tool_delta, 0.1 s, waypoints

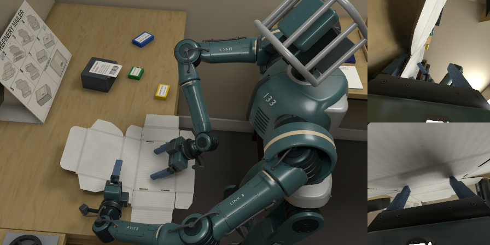R -56 1172 935, -79 61 4, -6 0 -100, 100. L -170 1125 845, 7 12 99, 4 -99 12, 102. Base. Camera 2050, 2 72 70, 100 -3 0

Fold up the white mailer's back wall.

R512498507500504500500 L495505502502499511498 B500500500
